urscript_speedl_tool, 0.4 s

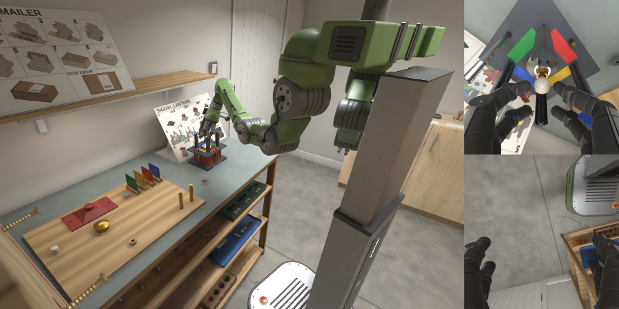R 635 546 1117, 0 100 0, -76 0 -65, 126, tips 18 -74 147, 18 74 147, -18 74 147, -18 -74 147. L -126 486 1091, -37 93 -7, 18 0 -98, 27, tips 19 22 146, 18 -21 147, -18 -21 147, -18 21 147. Base. Camera 635, 1 48 88, 100 -3 0

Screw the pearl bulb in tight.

speedl(in_tool([0.000, 0.000, 0.000, 0.00, 0.00, 0.00]), a=5) # right
rq_move(0) # right
set_thumb([0.000, 0.000, 0.000]) # right
set_index([0.000, 0.000, 0.000]) # right
set_middle([0.000, 0.000, 0.000]) # right
set_ring([0.000, 0.000, 0.000]) # right
speedl(in_tool([0.000, -0.001, 0.000, 0.04, 0.02, 0.07]), a=5) # left
rq_move(221) # left
set_thumb([0.000, -0.010, 0.000]) # left
set_index([0.000, 0.016, 0.000]) # left
set_middle([0.000, 0.014, 0.000]) # left
set_ring([0.000, -0.013, -0.001]) # left
set_base([0.000, 0.000, 0.000])
